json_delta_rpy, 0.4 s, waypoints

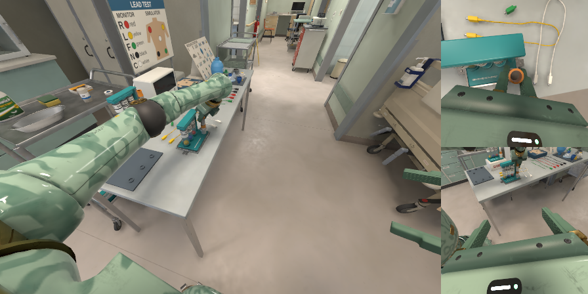R 416 -215 256, 37 82 -44, 93 -32 17, 110. L 700 349 103, 12 50 -86, 97 -24 0, 22. Base. Camera 185 32 495, 66 28 -70, 39 -92 0

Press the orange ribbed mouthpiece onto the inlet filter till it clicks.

{"right": {"position": {"x": 0.7, "y": 0.3, "z": -0.3}}, "left": {"position": {"x": 0.0, "y": 0.8, "z": -13.4}, "rotation": {"roll": 0.0, "pitch": 0.0, "yaw": -0.1}, "grip": 0.00}, "base": {"forward": 0.0, "left": 0.1, "turn_left": 0.0}}
